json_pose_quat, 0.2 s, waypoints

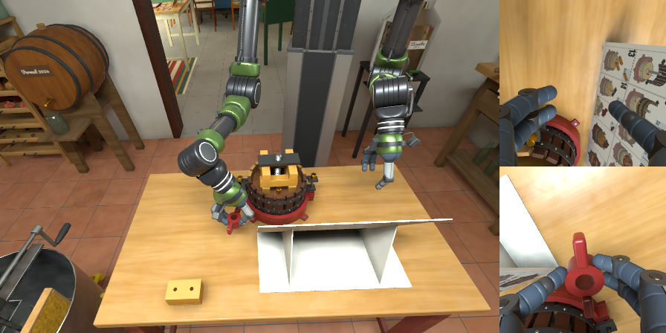R 563 -183 121, 0 0 -100, -6 -100 0, 30, tips 0 -24 144, 12 19 145, -12 26 147. L 383 198 203, 0 0 -100, 96 28 0, 56, tips 0 37 145, 12 -36 146, -12 -36 146. Base. Camera 959 -18 730, -70 -19 -68, -23 97 -3
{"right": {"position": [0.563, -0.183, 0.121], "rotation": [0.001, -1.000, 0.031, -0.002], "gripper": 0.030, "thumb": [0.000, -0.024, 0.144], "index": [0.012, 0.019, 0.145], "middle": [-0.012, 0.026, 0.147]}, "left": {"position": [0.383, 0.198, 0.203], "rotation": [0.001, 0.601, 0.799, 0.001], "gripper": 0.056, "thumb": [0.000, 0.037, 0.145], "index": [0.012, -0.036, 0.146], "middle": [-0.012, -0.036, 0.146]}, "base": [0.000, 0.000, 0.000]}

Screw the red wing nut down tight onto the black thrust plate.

{"right": {"position": [0.549, -0.177, 0.144], "rotation": [0.001, -1.000, 0.029, -0.001], "gripper": 0.015, "thumb": [0.000, 0.001, 0.134], "index": [0.012, 0.005, 0.140], "middle": [-0.012, 0.001, 0.138]}, "left": {"gripper": 0.057}}
